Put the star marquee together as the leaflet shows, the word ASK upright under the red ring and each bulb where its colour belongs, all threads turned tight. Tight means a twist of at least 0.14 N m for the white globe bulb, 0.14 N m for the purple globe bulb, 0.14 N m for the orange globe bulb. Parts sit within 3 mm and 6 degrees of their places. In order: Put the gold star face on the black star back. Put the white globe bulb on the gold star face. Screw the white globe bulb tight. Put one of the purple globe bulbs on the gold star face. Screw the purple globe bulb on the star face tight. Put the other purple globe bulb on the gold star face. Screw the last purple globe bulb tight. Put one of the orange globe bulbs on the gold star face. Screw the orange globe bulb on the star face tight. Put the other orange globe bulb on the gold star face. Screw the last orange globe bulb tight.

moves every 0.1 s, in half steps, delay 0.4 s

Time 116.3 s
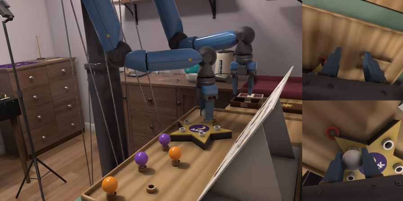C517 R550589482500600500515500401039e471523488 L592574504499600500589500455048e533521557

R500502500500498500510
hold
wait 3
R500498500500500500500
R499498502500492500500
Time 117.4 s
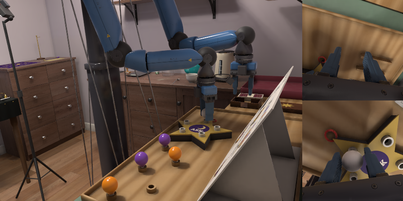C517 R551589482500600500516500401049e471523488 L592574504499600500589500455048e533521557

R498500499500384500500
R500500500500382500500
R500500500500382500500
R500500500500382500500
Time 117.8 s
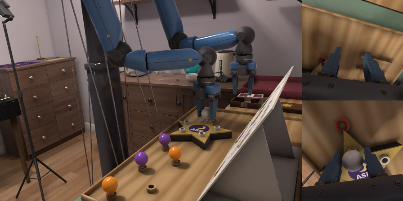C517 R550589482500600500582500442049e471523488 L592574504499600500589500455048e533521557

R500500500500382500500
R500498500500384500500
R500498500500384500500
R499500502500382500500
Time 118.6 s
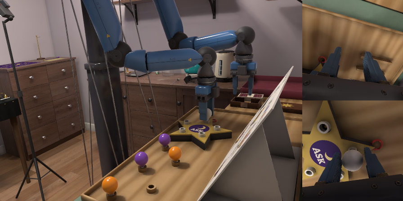C517 R550589482500600500538500592049e471523488 L592574504499600500589500455048e533521557

R498500499500382500500
R500500500500382500500
R500500500500382500500
R500498500500384500500
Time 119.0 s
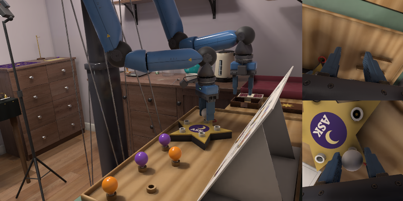C517 R550589482499600500452500588049e471523488 L592574504499600500589500455048e533521557

R500498500500384500500
R500500500500382500500
R500500500500382500500
R499500502500384500500
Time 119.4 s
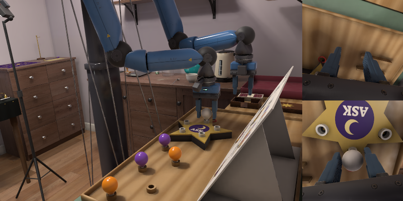C517 R550589482500600500401500517049e471523488 L592574504499600500589500455048e533521557

R499498502502384501500
R498498499502390501496
R501500498500432500500
R500500500
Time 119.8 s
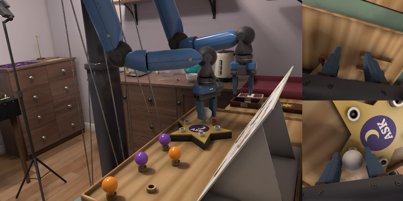C517 R550589482500600500425500434049e471523488 L592574504499600500589500455048e533521557

hold
R500500500501500498500
R500500500501500498496
R498500499500500500500
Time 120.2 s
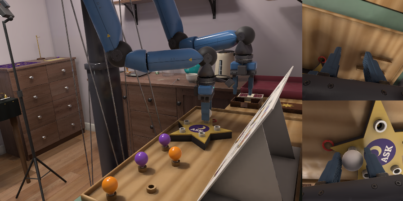C517 R550589482499600500469500405049e471523488 L592574504499600500589500455048e533521557

R500500500500500500496
hold
R500500500500500500496
hold
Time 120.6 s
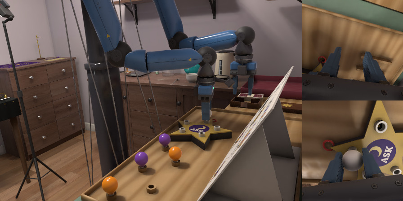C517 R550589481500600500469500405041e471523488 L592574504499600500589500455048e533521557

R500500500500500500496
R500500500500508500500
R500500500500550500500
R500500500500594500500
R500500500500614500500
R500500500500616500500
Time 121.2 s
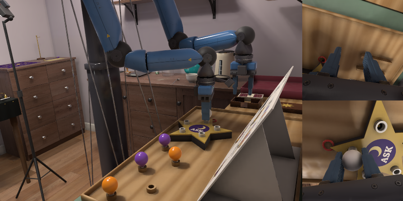C517 R550589482500600500468500405039e471523488 L592574504499600500589500455048e533521557

R500500500500616500500
R500500500500618500500
R500500500500618500500
R500500500500618500500
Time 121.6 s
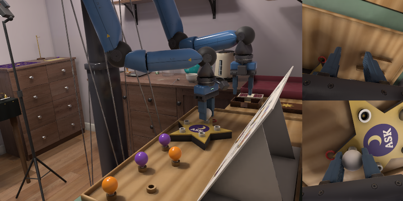C517 R550589482500600500415500448039e471523488 L592574504499600500589500455048e533521557

R500500500500618500500
R500500500500618500500
R500500500500616500500
R500500500500616500500
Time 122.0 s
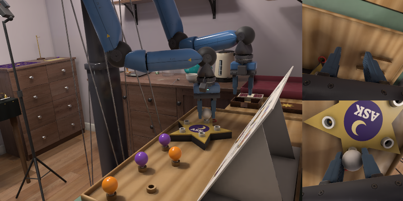C517 R550589482500600500406500534039e471523488 L592574504499600500589500455048e533521557

R500500500500618500500
R500500500500618500500
R500500500500618500500
R500502500500618500500
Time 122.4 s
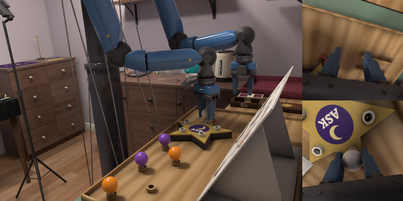C517 R550589482500600500468500595039e471523488 L592574504499600500589500455048e533521557

R500502500500616500500
R500502500500616500500
R500502500500618500500
R499502502500618500500
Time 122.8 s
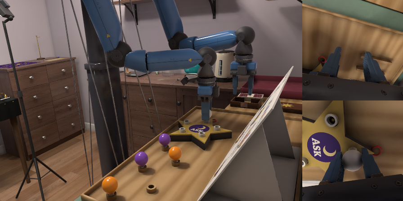C517 R550589482500600500554500584039e471523488 L592574504499600500589500455048e533520557

R499502502500618500500
R500502500500618500500
R500502500500616500500
R500502500500616500500
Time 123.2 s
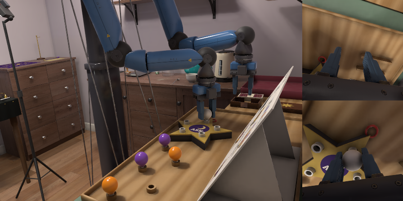C517 R550589481500600500599500510039e471523488 L592574504499600500589500455048e533521557

R500502500500618500500
R500502500500610500510
R500502500500568500500
R500502500500524500500
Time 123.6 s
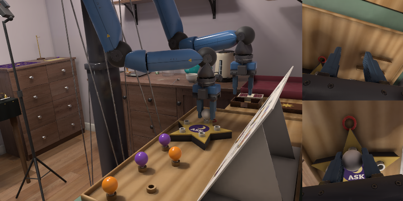C517 R550589482500600500570500429039e471523488 L592574504499600500589500455048e533521557

hold
hold
hold
R499498502500490500500
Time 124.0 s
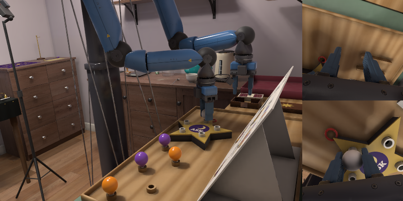C517 R550589482500600500514500401042e471523488 L592574504499600500589500455048e533521557

R499498502500450500500
R500500500500406500500
R500500500500388500500
R500498500500384500500
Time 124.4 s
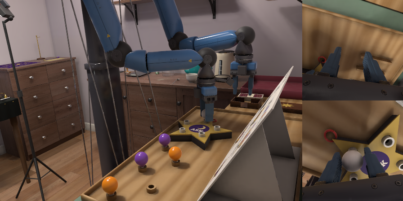C517 R550590482500600500516500401049e471523488 L592574504499600500589500455048e533521557

R500498500500382500500
R500500500500382500500
R498500499500384500500
R498498499502384501500
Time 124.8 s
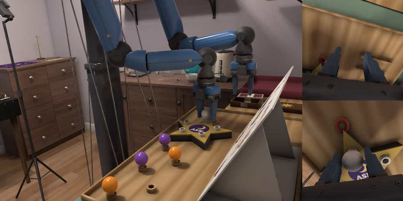C517 R550589482500600500581500442049e471523488 L592574504499600500589500455048e533521557

R500498500502384501500
R500500500500392500496
R500500500500432500500
R499500502500476500500
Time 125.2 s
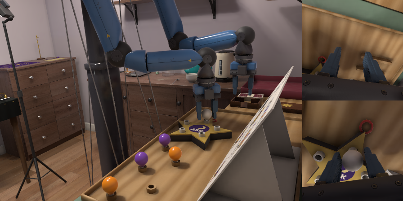C517 R550589481500600500596500527049e471523488 L592574504499600500589500455048e533521557

R499500502500496500496
hold
R500498500500500500496
hold
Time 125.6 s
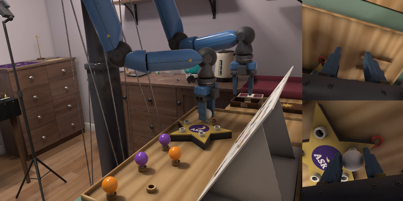C517 R550589482500600500570500572045e471523488 L592574504499600500589500455048e533521557

R500498500500502500496
hold
R500498500500500500496
R500498500500508500500
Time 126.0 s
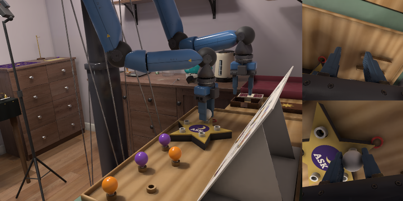C517 R550589482500600500569500572039e471523488 L592574504499600500589500455048e533521557

R500498500500550500500
R500500500500594500500
R500500500500612500500
R500500500498616499500
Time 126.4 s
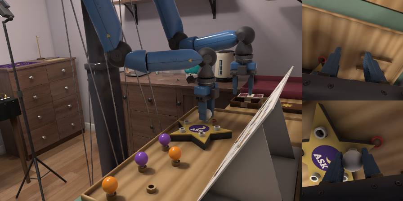C517 R550589482500600500571500570039e471523488 L592574504499600500589500455048e533521557

R500500500499616502500
R500500500500618500500
R498500499500618500500
R498500499500618500500
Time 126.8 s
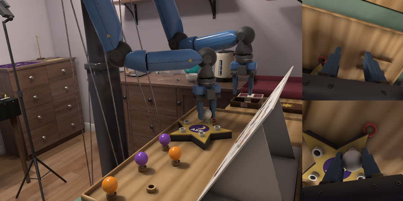C517 R550590482500600500600500499039e471523488 L592574504499600500589500455048e533521557

R500500500500618500500
R500500500500610500500
R499500502499568502500
hold
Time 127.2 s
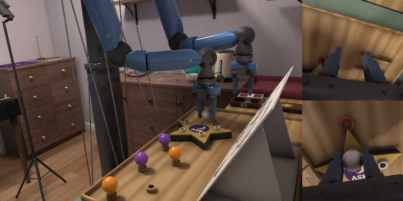C517 R550590482500600500562501421040e471523487 L592574504499600500589500455048e533521557

R499500502500504500500
hold
R497500501500502500510
hold
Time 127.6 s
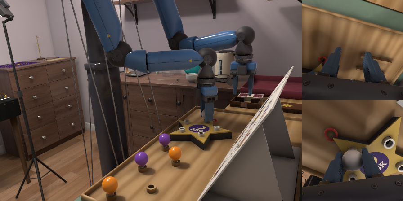C517 R551590482499600500514500401039e472522488 L592574504499600500589500455048e533521557

R497500501500500500500
hold
R500492500
R500462500
R497436496500494500507
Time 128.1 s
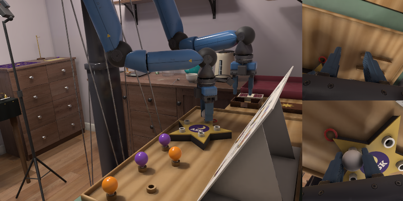C517 R550590482500600500514500401049e471523488 L592574504499600500589500455048e533521557

R479444480500464500500
R457466462500430500500
R443486450500410500500
R439498443500402500500
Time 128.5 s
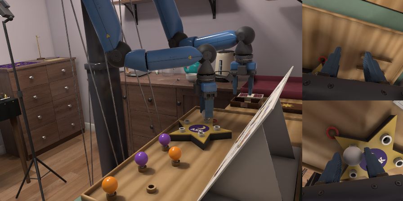C517 R550582481500600500516500401056e470523488 L592574504499600500589500455048e533521557

R437502444499400502500
R440502446499402502500
R442502447500402500500
R442500447500402500500
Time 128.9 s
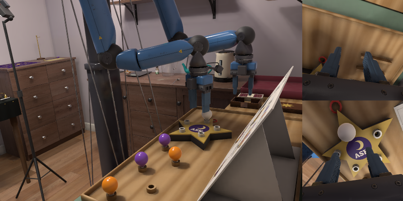C517 R539578471500600500571500429056e460525487 L592574504499600500589500455048e533521557

R441500449499404502500
R441502449499406502500
R444504448500406500500
R444506448498408499500
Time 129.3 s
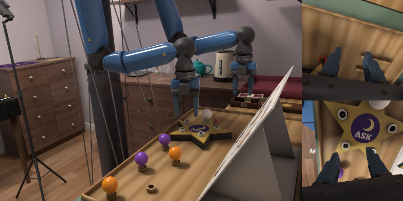C517 R526578459500600501600500496056e451526488 L592574504499600500589500455048e533521557

R451514456497418501500
R469528473499448502500
R487534486499478502500
R497522496
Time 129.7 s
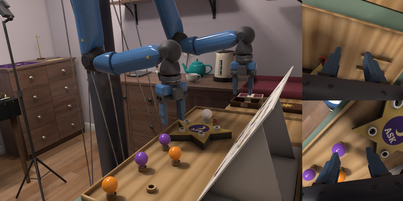C517 R513579448501600501578499563056e446526491 L592574504499600500589500455048e533521557

R500506500500498500500
hold
hold
R496530503498500499500
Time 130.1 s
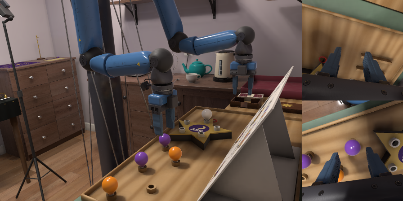C517 R509585444500600500561500580056e445526492 L592574504499600500589500455048e533521557

R495558504
R495554504
R499536502498500499496
R500518500
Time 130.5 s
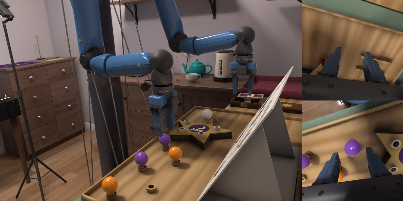C517 R508587444500600500560500580056e444526492 L592574504499600500589500455048e533521557

R499504502500500500500
R499500502
R500500500500500500496
hold
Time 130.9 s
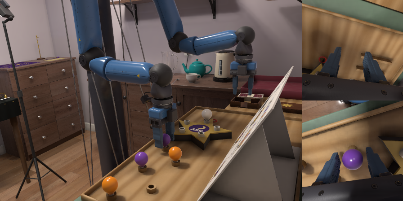C517 R508596445500600499560500580056e444526492 L592574504499600500589500455048e533521557

R498500499500500500496
hold
R499498502500500500496
hold
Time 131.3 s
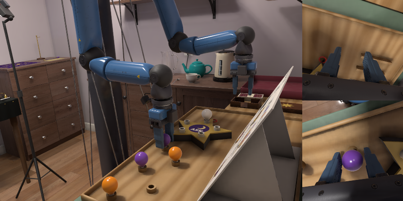C517 R508596445500600499560500580048e444526492 L592574504499600500589500455048e533521557

R500500500500500500496
hold
R500496500500500500496
R500476500
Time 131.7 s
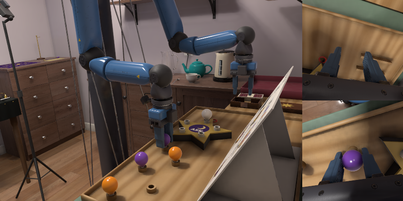C517 R508596445500600499560500580040e444526492 L592574504499600500589500455048e533521557

R502454501500492500500
R507434504500462500500
R514426507501428503500
R532448512501406503500
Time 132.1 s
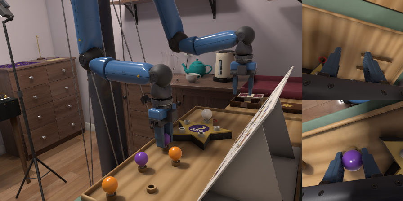C517 R508594445500600499560500580039e444525492 L592574504499600500589500455048e533521557

R549476519500396500500
R559492522500392500500
R560498523500392500500
R559500522502392501500
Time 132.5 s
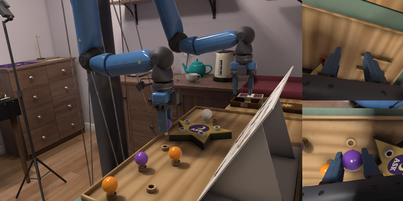C517 R511581446500600499516501599039e445526491 L592574504499600500589500455048e533521557

R559500522502392501500
R559498522500394500500
R559498524501392498500
R559500524501392498500
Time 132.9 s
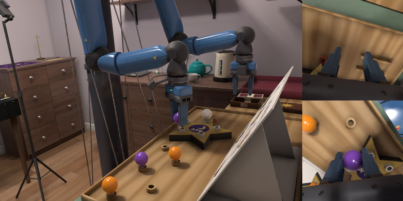C517 R525580451499600499438500578039e453525487 L592574504499600500589500455048e533521557

R559500522500392500500
R559498522500392500500
R559498522500394500500
R556502522500396500500
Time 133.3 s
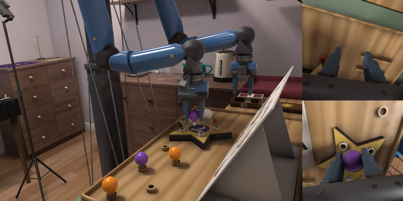C517 R538580456500600500400500508039e463524484 L592574504499600500589500455048e533521557

R552504521500402500500
R536512514501432498500
R519520507501464498500
R505514503500486500500
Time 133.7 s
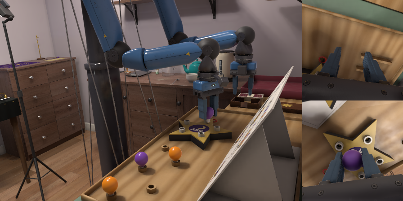C517 R551580461499600499426499433039e474522482 L592574504499600500589500455048e533521557

R500504500
hold
hold
hold
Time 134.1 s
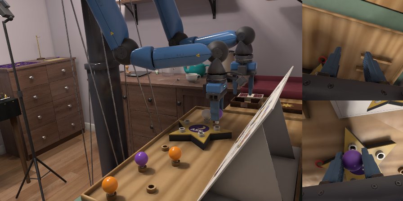C517 R556583463500600499454499411039e478520482 L592574504499600500589500455048e533521557

R500504500
R500510500503500499500
R498512499
R498512499
R500514500
R500512500500508500500
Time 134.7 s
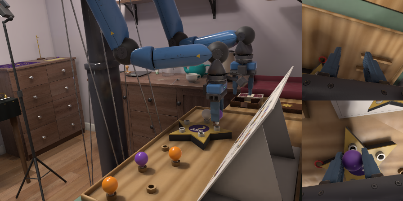C517 R556584463500600499453499412039e479520482 L592574504499600500589500455048e533521557

R500508500500550500500
R500504500500594500500
R500504500500614500500
R500504500500618500500
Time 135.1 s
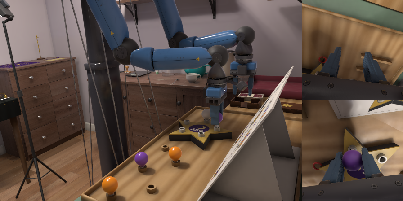C517 R556587463500600501453501412039e479520482 L592574504499600500589500455048e533521557

R500504500499618502500
R500504500500618500500
R500504500500618500500
R500502500500618500500
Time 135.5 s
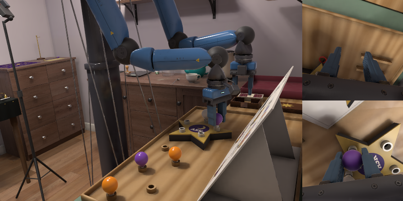C517 R556588463501600500407501463039e479520482 L592574504499600500589500455048e533520557

R500502500500618500500
R500502500502618501500
R500502500502620501500
R500502500500620500500
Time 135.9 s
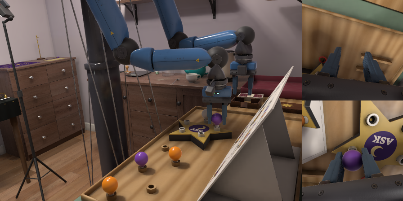C517 R556588463500600500413500549039e479520482 L592574504499600500589500455048e533521557

R500502500500618500500
R500502500500618500500
R500502500500618500500
R500502500500618500500
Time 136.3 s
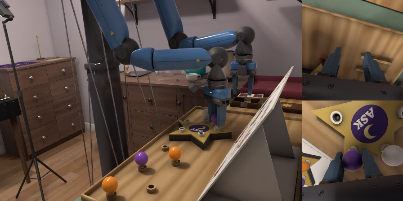C517 R556588463500600500484500599039e479520482 L592574504499600500589500455048e533521557

R500502500500618500500
R500502500500616500500
R500502500500618500500
R500502500500618500500
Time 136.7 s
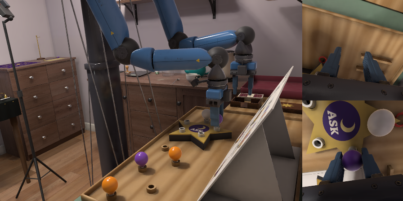C517 R556588463500600500567500574039e479520482 L592574504499600500589500455048e533521557

R500502500500618500500
R500502500500618500500
R500502500500618500500
R500502500500618500500
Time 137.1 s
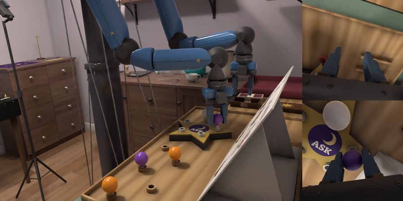C517 R556588463500600500600500494039e479520482 L592574504499600500589500455048e533521557

R500502500500618500500
R500502500500610500500
R500502500500568500500
R500502500500524500500
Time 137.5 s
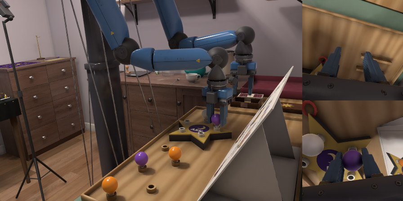C517 R556588463500600500557500418039e479520482 L592574504499600500589500455048e533521557

hold
hold
R500502500500500500510
hold
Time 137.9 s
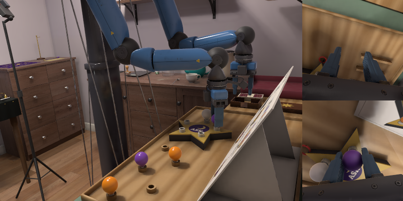C517 R556588463500600500497500400039e479520482 L592574504499600500589500455048e533521557

hold
hold
R500500500500490500500
R500498500500450500500
